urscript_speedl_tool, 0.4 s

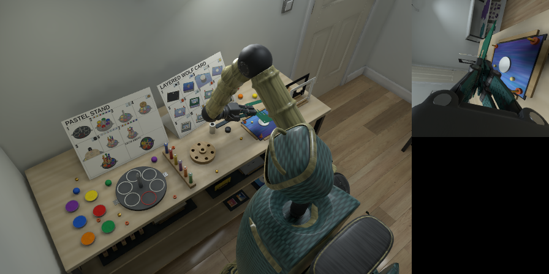R 233 1129 1145, 90 27 35, -26 96 -8, 1. Base. Camera 1257, 0 76 65, 100 0 0

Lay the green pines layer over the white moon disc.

speedl(in_tool([0.008, 0.035, 0.005, 0.03, 0.01, -0.16]), a=5)
rq_move(254)
set_base([0.000, 0.000, 0.000])
